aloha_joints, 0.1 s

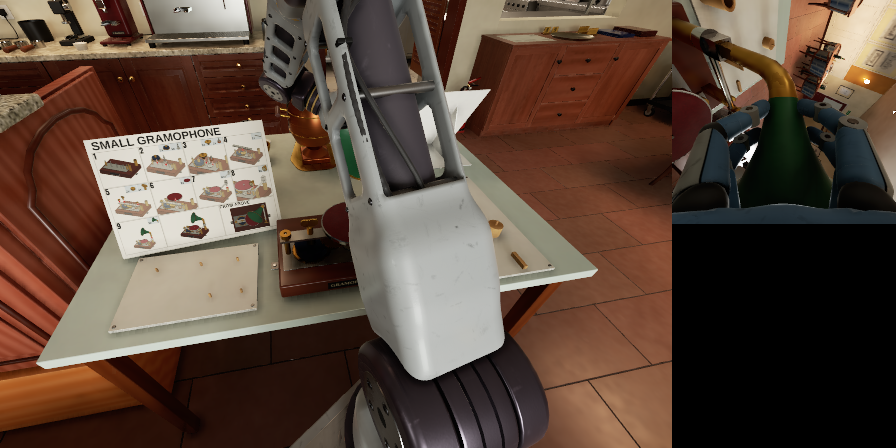R joints 20 36 92 -47 99 120, 681 -328 281, -76 -49 -43, -15 -51 84, 27, tips 19 -22 146, 18 22 146, -18 33 146, -18 -33 146. Torso joints 339. Base. Head -41 42. Camera 298 136 569, 56 -48 -67, -65 -76 0
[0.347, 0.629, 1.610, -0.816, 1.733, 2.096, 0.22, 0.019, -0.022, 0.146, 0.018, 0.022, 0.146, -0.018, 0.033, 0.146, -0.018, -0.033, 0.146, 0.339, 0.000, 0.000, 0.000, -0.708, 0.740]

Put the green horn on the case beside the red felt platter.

[0.347, 0.636, 1.614, -0.814, 1.724, 2.104, 0.10, 0.018, 0.002, 0.136, 0.018, -0.014, 0.128, -0.018, -0.008, 0.129, -0.018, 0.006, 0.130, 0.339, 0.000, 0.000, 0.000, -0.708, 0.740]
